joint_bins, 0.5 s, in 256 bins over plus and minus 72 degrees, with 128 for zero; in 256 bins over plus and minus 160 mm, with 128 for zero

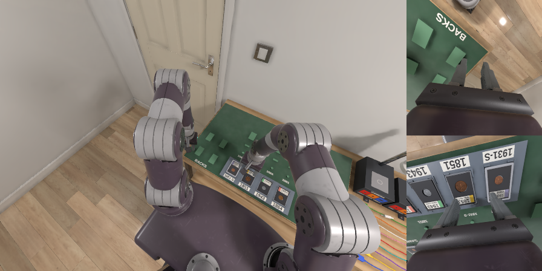R joints -30 38 39 84 2 19 29, 392 4 865, 0 1 -100, 2 100 1, 70. L joints 28 22 52 96 1 10 -1, 333 331 882, 1 0 -100, -46 89 0, 34. Torso joints 786. Base. Head 31 56. Camera 3 39 1650, 47 29 -83, 52 -85 0

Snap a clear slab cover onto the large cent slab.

162 125 130 132 126 124 95 189 128 128 128 128 128 128 128 93 128 128 128 128 128 128
